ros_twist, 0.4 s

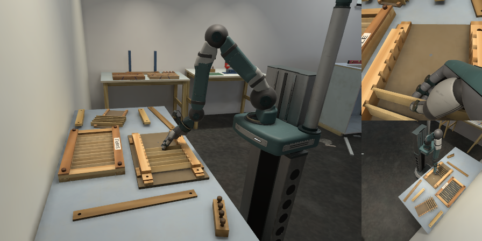R 453 -204 40, 73 26 -64, -15 -85 -51, 2, tips 16 37 124, 22 54 125, 4 55 125. Base. Camera 854 783 617, -41 -83 -37, -90 43 5

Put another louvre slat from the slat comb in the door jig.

twist: {linear: {x: 0.001, y: 0.001, z: -0.004}, angular: {x: 0.02, y: 0.00, z: 0.00}}
gripper: {position: 0.000}
thumb: {thumb_x: -0.001, thumb_y: -0.017, thumb_z: 0.005}
index: {index_x: 0.002, index_y: 0.016, index_z: 0.006}
middle: {middle_x: -0.001, middle_y: 0.006, middle_z: 0.002}
cmd_vel: {linear: {x: 0.000, y: 0.000}, angular: {z: 0.000}}
